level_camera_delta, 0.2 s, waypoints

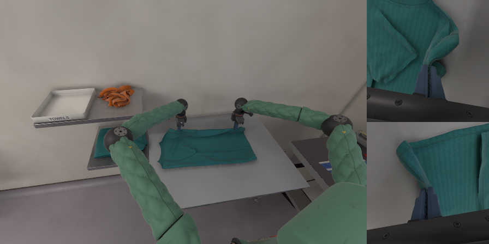R 406 882 911, 1 100 -9, 12 -9 -99, 3. L -20 865 868, -8 99 -8, -13 7 99, 3. Base. Camera 966, 1 67 74, 100 -2 0

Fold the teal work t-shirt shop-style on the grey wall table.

R503512482496500500497 L503514479497499497498 B500500500
